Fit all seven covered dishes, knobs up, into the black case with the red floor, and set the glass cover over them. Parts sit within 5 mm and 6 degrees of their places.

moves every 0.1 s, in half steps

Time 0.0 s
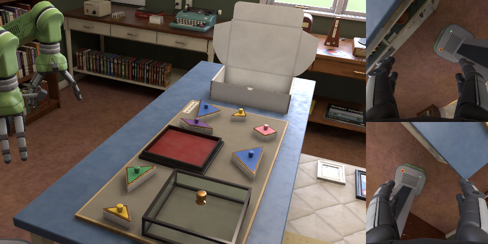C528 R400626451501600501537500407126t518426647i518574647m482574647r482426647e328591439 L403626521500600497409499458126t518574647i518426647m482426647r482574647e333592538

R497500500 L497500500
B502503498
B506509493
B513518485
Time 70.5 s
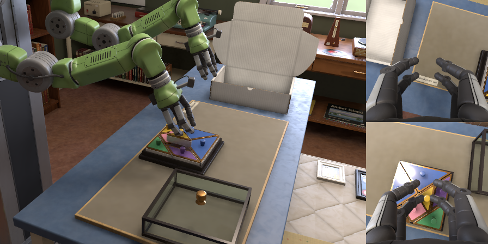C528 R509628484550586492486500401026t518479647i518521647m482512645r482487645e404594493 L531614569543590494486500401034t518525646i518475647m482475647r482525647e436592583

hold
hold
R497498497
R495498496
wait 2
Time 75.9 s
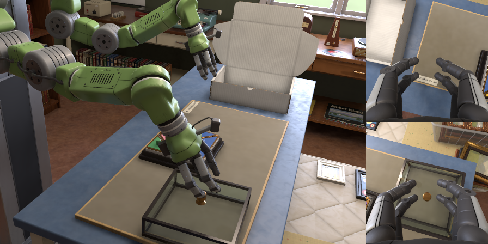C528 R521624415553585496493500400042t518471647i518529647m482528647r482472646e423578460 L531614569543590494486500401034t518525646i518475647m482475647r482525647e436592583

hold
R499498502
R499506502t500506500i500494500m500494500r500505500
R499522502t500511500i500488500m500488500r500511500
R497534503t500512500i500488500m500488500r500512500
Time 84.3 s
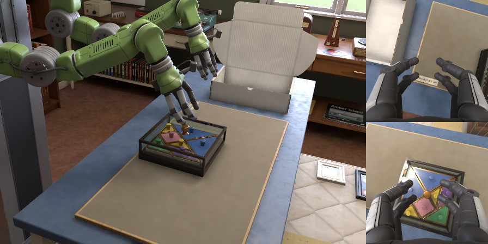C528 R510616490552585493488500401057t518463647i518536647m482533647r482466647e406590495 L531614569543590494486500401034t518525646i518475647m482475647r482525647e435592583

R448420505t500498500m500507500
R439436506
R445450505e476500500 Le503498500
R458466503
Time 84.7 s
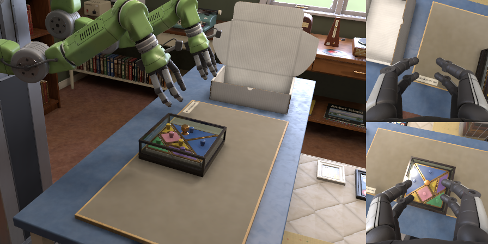C528 R500604492552585493488500401059t518462647i518538647m482538647r482462646e400588496 L531614569543590494486500401034t518525646i518475647m482475647r482525647e436592583

R476484500
R492494501
R497500500
hold
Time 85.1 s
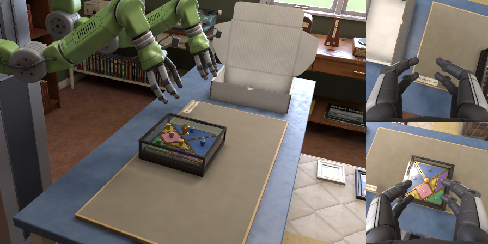C528 R498603492551585493488500401059t518462647i518538647m482538647r482462646e399588496 L531614569543590494486500401034t518525646i518475647m482475647r482525647e436592583

hold
hold
hold
hold
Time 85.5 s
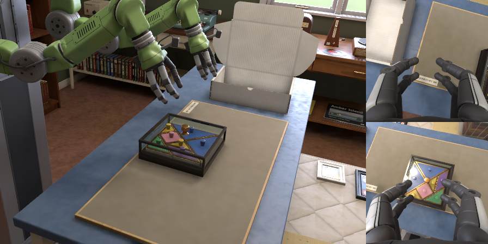C528 R498603492551586493488500401059t518462647i518538647m482538647r482462646e399588496 L531614569543590494486500401034t518525646i518475647m482475647r482525647e436592583

hold
hold
hold
hold
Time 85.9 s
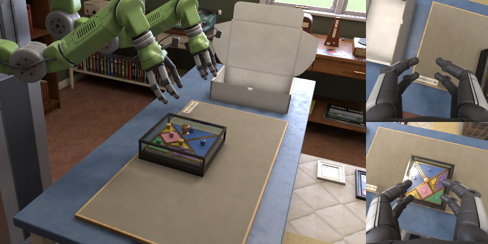C528 R498603492551586493488500401059t518462647i518538647m482538647r482462646e399588496 L531614569543590494486500401034t518525646i518475647m482475647r482525647e436592583

done
